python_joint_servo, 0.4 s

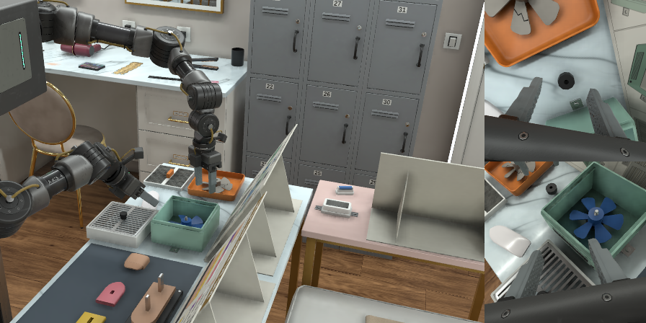R joints 46 16 -72 103 -43 -47 -104, 487 71 119, 40 56 -73, 82 -58 0, 60. L joints 79 27 -107 72 -64 -4 10, 593 267 77, 5 -1 -100, 82 -58 5, 60. Torso joints 904. Camera 1084 -1202 917, -22 87 -44, 96 27 5
right.servo_j([0.803, 0.273, -1.262, 1.790, -0.756, -0.828, -1.813])
right.gripper.move(0.060)
left.servo_j([1.385, 0.475, -1.860, 1.250, -1.121, -0.069, 0.173])
left.gripper.move(0.060)
torso.move(0.904)

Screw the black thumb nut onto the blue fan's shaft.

right.servo_j([0.614, 0.422, -1.352, 2.060, -0.365, -0.950, -2.108])
left.servo_j([1.377, 0.410, -1.844, 1.163, -1.181, -0.028, 0.262])
